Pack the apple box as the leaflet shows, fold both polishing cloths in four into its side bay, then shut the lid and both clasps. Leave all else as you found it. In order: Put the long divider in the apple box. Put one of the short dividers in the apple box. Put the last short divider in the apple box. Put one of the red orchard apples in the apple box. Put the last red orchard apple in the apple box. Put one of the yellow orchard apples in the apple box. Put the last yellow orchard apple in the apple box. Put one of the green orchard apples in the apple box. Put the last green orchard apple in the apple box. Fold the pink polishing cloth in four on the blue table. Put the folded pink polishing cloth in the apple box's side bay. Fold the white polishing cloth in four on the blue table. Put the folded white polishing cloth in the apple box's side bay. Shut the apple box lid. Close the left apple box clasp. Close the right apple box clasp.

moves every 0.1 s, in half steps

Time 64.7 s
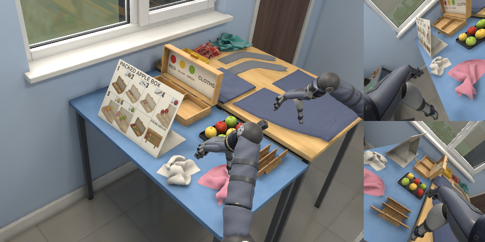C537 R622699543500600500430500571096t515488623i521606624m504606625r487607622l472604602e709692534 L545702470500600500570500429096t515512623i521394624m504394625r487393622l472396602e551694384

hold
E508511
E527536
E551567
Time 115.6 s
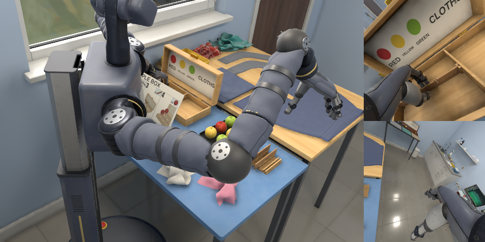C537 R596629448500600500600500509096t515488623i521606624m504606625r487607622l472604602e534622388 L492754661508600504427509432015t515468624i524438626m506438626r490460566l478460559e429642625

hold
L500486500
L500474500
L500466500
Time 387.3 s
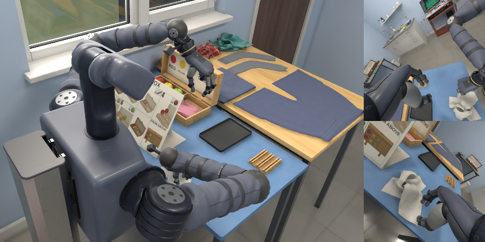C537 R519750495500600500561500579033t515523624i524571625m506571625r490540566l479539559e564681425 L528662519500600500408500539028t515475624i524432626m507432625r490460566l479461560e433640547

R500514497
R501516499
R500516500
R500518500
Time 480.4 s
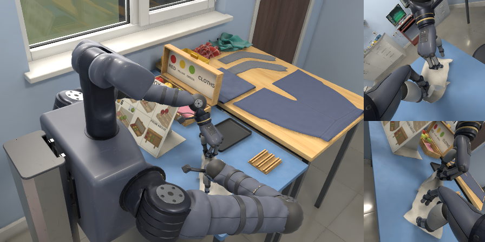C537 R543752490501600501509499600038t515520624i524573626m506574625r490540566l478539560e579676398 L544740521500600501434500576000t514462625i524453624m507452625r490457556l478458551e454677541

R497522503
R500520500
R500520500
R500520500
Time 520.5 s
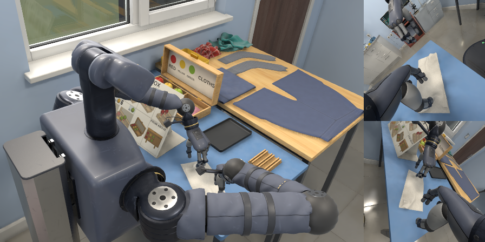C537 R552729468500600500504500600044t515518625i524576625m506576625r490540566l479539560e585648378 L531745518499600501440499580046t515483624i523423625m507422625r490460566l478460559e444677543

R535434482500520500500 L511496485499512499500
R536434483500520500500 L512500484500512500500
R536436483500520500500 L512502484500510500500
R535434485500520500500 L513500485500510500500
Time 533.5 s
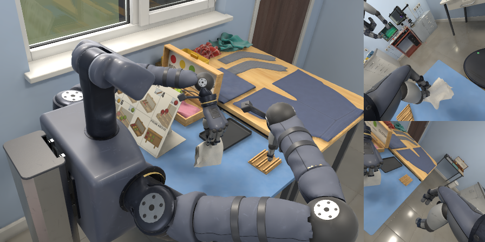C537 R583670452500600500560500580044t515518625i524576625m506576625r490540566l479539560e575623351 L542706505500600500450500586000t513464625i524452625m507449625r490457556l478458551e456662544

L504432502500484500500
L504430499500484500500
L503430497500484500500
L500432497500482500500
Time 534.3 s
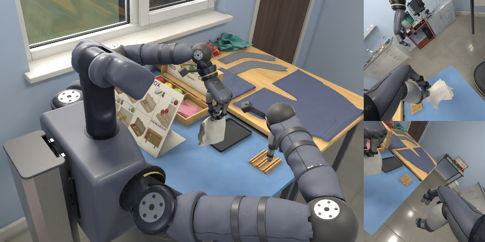C537 R583671452499600500560500580044t515518625i524576625m506576625r490540566l479539560e575623351 L542677504500600500429500570000t513464625i524452625m507449625r490457556l478458551e454647545

L495432494500480500500
L495432494500480500500
L495430494500482500500
L495432494500482500500
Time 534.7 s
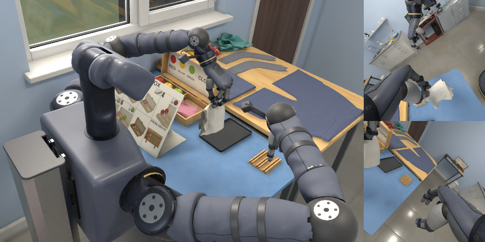C537 R583670452500600500560500580044t515518625i524576625m506576625r490540566l479539560e575623351 L541662503500600500419500559000t512464625i524453625m507449625r490457556l478458551e453639544

L496438496500482500500
L497460497500488500500
hold
hold
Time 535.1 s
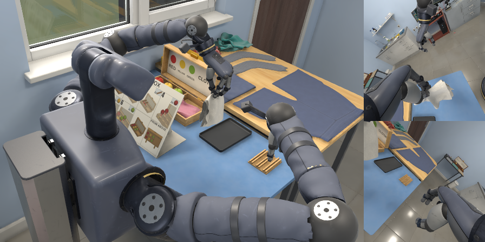C537 R583670452500600500560500580044t515518625i524576625m506576625r490540566l479539560e575623351 L540653502500600500414500552000t512464625i524453625m507449625r490457556l478458551e453634543

hold
hold
hold
hold
B500500502
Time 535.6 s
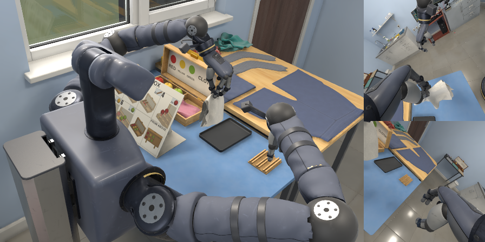C537 R583670452500600500560500580044t515518625i524576625m506576625r490540566l479539560e575623351 L540654502500600500414500552000t512464625i524453625m507449625r490457556l478458551e453634543

B501500508
B502500518
B503500527
R498500504 L498500504 B503500535
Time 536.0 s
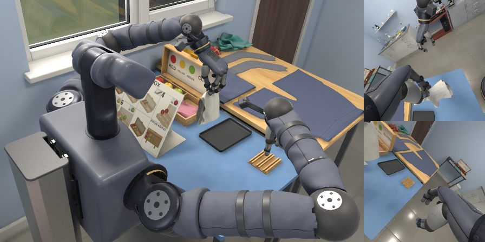C537 R581670460499600500555500583044t515518625i524576625m506576625r490540566l479539560e578623357 L536654507500600500412500547000t512464625i524453625m507449625r490457556l478458551e447634543

B504500542
B505500549
R498500501 L498500501 B505500555
L498500501 B505500561
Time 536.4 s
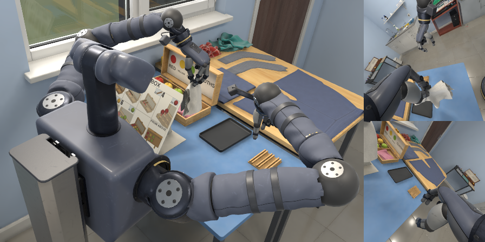C537 R575670477499600500544500590044t515518625i524576625m506576625r490540566l479539560e585623377 L524654519500600500406500535000t512464625i524453625m507449625r490457556l478458551e429634542

B506500567
B507501572
L496500502 B508501576
R498500501 B508501578
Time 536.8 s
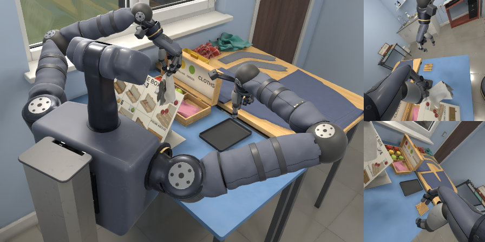C537 R557671507500600500521500598044t515518625i524576625m506576625r490540566l479539560e592623408 L497654535500600500401500511000t511464625i524453625m507449626r490457556l478458551e404635536

B508501580
R498498501 L499500498500498500500 B508501582
B508501583
B508501583
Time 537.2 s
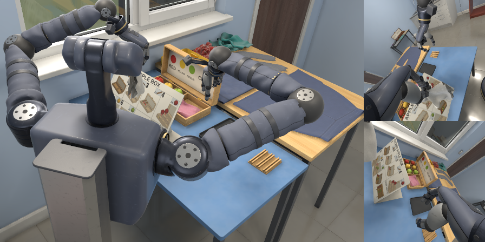C537 R533670533500600499497500600044t515518625i524576625m506576625r490540566l479539560e590623445 L468654544500600500401500486000t511464625i524454624m507449626r490457556l478458551e377635523

B508501582
B508501580
R500500498 B507501578
L500498498 B507501574
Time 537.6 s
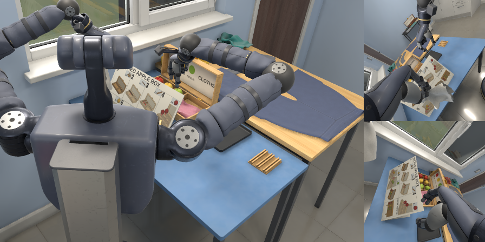C537 R503671550500600499473501596044t515518625i524576625m506576625r490540566l479539560e580623479 L438654546500600500407500462000t510464624i524455624m507449626r490457556l478458551e354635503

B506501570
B506501564
B506501559
B505501552
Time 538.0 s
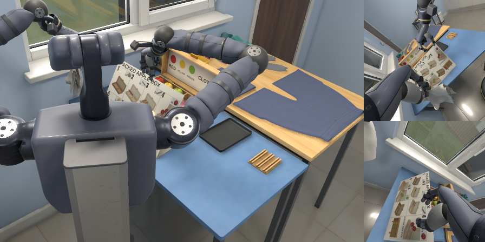C537 R478670559500600499455501589044t515518625i524576625m506576625r490540566l479539560e566623505 L414654543500600500416500446000t510464624i523455624m507449626r490457556l478458551e340634484

R503500499 L502500501 B504501545
B503501538
B503500531
B502500523
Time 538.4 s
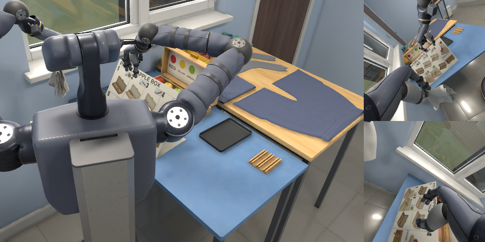C537 R463670562500600500446500584044t515518625i524576625m506576625r490540566l479539560e556623518 L401654539500600500422500437000t510464624i523455624m507449626r490457556l478458551e333634471

R502500501 L502500501500502500500 B501500515
R504500502 L504500502 B501500507
B506500502
R503500499 B518500499
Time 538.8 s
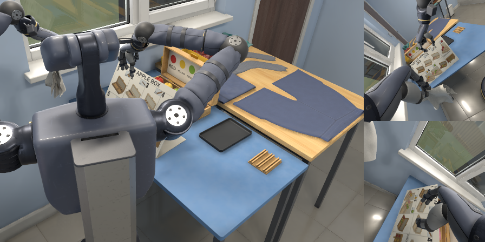C537 R460670563500600500444500583044t515518625i524576625m506576625r490540566l479539560e553623522 L399653539500600500423500436000t510464624i523455624m507449626r490457556l478458551e332635469

B531500498
B543500497
B553500497
B560500497
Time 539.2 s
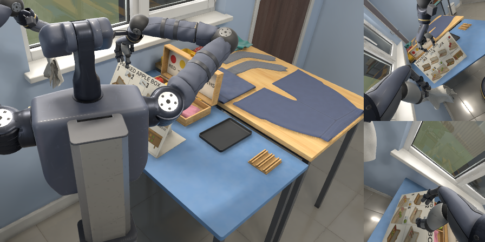C537 R453670582500600500444500583044t515518625i524576625m506576625r490540566l479539560e547623539 L392654558500600500423500436000t510464624i523455624m507449626r490457556l478458551e326635485

B562500498
B561500499
B558500499
B552500499
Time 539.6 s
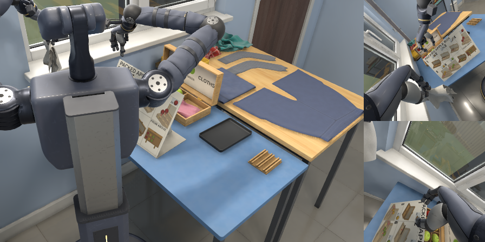C537 R446671604500600499444501583044t515518625i524576625m506576625r490540566l479539560e538623563 L384654580500600500423500436000t510464624i523455624m507449626r490457556l478458551e317635510

B542500499
B530500500
B516500500
B505500498
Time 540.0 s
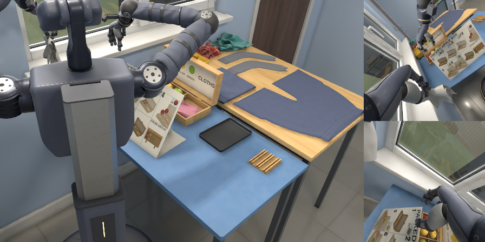C537 R441671618500600499444501583044t515518625i524576625m506576625r490540566l479539560e534623576 L380654594500600500423500436000t510464624i523455624m507449626r490457556l478458551e313635523

B500500495
B500500489
B501500482
B502500474
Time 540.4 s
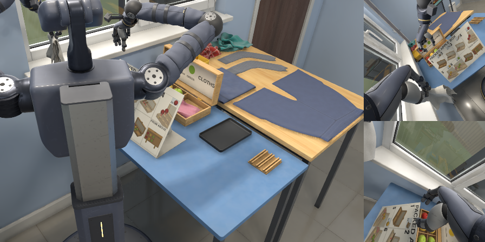C537 R446670616500600500447500585044t515518625i524576625m506576625r490540566l479539560e537623573 L384653595500600500421500439000t510464624i523455624m507449626r490457556l478458551e314635528

B503500466
R504498500 L504498500 B503500459
R505498498 B504500453
B504500448
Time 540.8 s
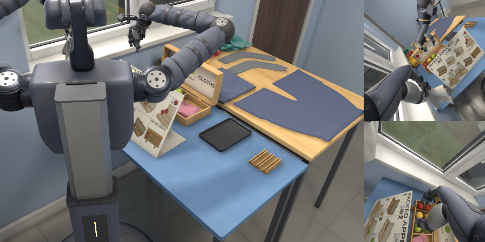C537 R465670616500600500459500591044t515518625i524576625m506576625r490540566l479539560e547623562 L400653603500600500413500450000t510464624i523455624m507449626r490457556l478458551e320635544

B505500442
B505500437
B505499432
L502500498 B506499428
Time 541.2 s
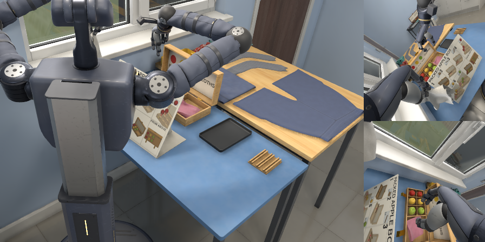C537 R490670610500600499478500598044t515518625i524576625m506576625r490540566l479539560e559623542 L424654610500600500405500468000t510464624i523455624m507449626r490457556l478458551e333634566

B506499425
R502500498 B506499422
B506499419
B507499417
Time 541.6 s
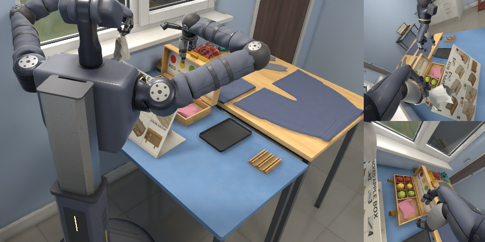C537 R515671599500600500498500600044t515518625i524576625m506576625r490540566l479539560e570623514 L450654613500600500401500488000t510464624i523455624m507449626r490457556l478458551e356635591

B507499415
B507499415
B507499415
B507499415
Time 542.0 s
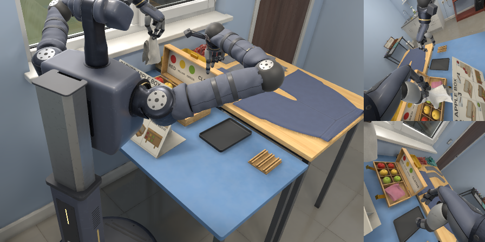C537 R545671576500600500527500596044t515518625i524576625m506576625r490540566l479539560e574623483 L487654607500600500401500517000t510464624i523455624m507449626r490457556l478458551e386635611

L499498498 B506499416
B506499418
B506499421
B506499423
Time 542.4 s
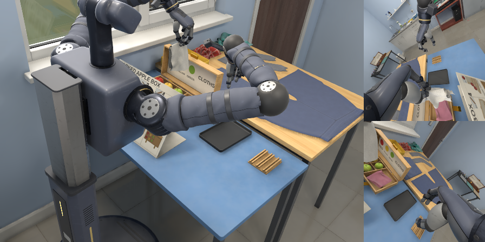C537 R564670549499600500549500587044t515518625i524576625m506576625r490540566l479539560e569623452 L515654594500600500408500540000t510464624i523455624m507449626r490457556l478458551e419634623

B506499427
B506499431
B505499435
B504499439
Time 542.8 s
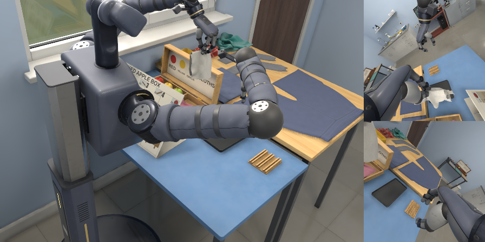C537 R575671525499600500566500575044t515518625i524576625m506576625r490540566l479539560e560623427 L537654578500600500419500558000t510464624i523455624m507449626r490457556l478458551e449634626

L497500500 B504499445
R499498501 B504500451
B503500457
B503500462
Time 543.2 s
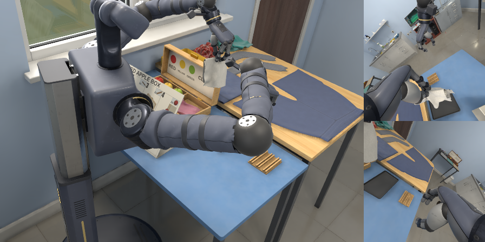C537 R580670506499600500576500565044t515518625i524576625m506576625r490540566l479539560e550623411 L549654565500600500428500569000t510464624i523455624m507449626r490457556l478458551e470634624

B502500469
R499500502 B502500476
B501500483
R498500503 L497500505 B501500489
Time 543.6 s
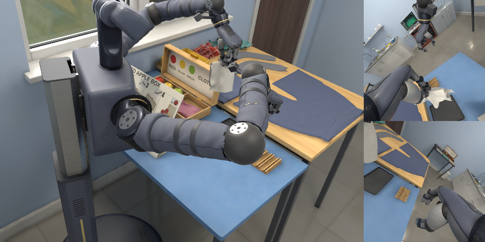C537 R581670498499600500580500560044t515518625i524576625m506576625r490540566l479539560e544623404 L554654558500600500432500574000t510464624i523455624m507449626r490457556l478458551e481634622

hold
hold
hold
hold
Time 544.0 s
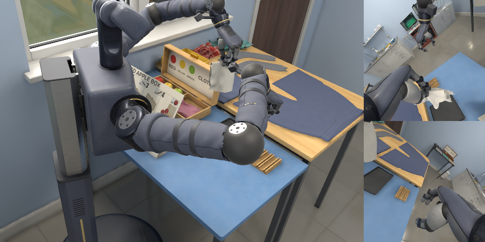C537 R581671497500600500581500559044t515518625i524576625m506576625r490540566l479539560e544623403 L554654558500600500433500574000t510464624i523455624m507449626r490457556l478458551e482635622

hold
hold
E504500
E522500
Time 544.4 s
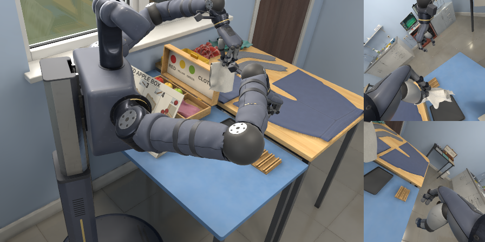C537 R581671497500600500581500559044t515518625i524576625m506576625r490540566l479539560e544623403 L554654558500600500433500574000t510464624i523455624m507449626r490457556l478458551e482635622

E551500
E578500
E590500
E580500
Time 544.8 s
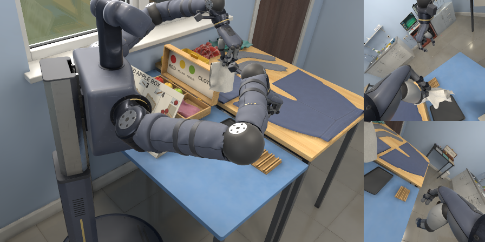C537 R581671497500600500581500559044t515518625i524576625m506576625r490540566l479539560e544623403 L554654558500600500433500574000t510464624i523455624m507449626r490457556l478458551e482635622

E552500
hold
hold
hold
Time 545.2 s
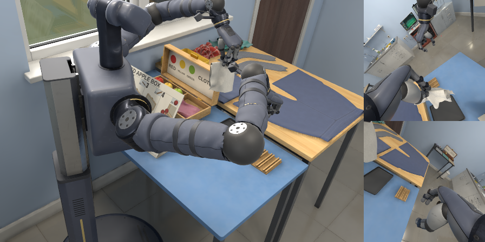C537 R581671497500600500581500559044t515518625i524576625m506576625r490540566l479539560e544623403 L554654558500600500433500574000t510464624i523455624m507449626r490457556l478458551e482635622

hold
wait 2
L500524522500498500500
L498548544500494500500
L497558554500494500500
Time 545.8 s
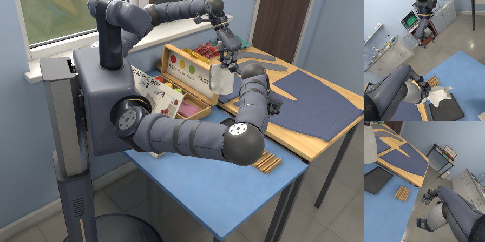C537 R581671497499600500581500559044t515518625i524576625m506576625r490540566l479539560e544623403 L554659562500600500431500573000t510464624i523455624m507449626r490457556l478458551e479638625

L498558556500494500500
L499558553500494500500
L498556552500494500500
L498556552500494500500e468526516
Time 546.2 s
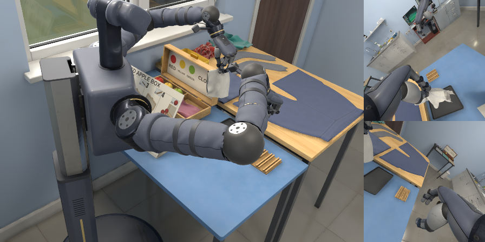C537 R581671498500600500581500559044t515518625i524576625m506576625r490540566l479539560e544623403 L554670573500600500428500570000t510464624i523455624m507449626r490457556l478458551e472645629

L498556552500494500500e467520515
L498558552502494499500
L497560547502494499500
L495564539500494500500
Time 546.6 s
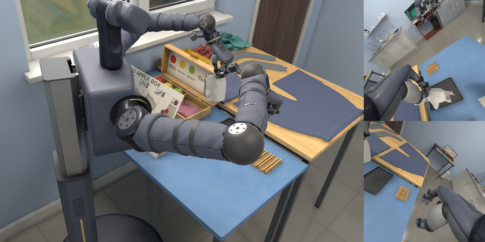C537 R581671498500600500581500559044t515518625i524576625m506576625r490540566l479539560e544623403 L553684585500600500425500566000t510464624i523455624m507449626r490457556l478458551e465651632

L492568532500494500500
L491570527500494500500
L492572524500494500500
L492574524500494500500e479522504
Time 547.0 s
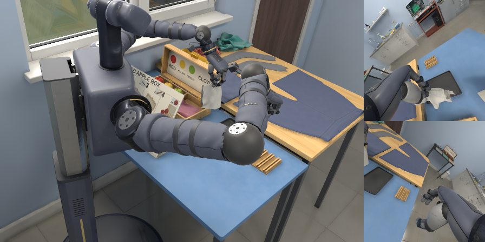C537 R581670497500600500581500559044t515518625i524576625m506576625r490540566l479539560e544623403 L552699591500600500422500563000t510464624i523455624m507449626r490457556l478458551e460657634

L492574524500494500500e481520503
L492572524502494499500e481518503
L489572524502494499500
L488568525500494500500
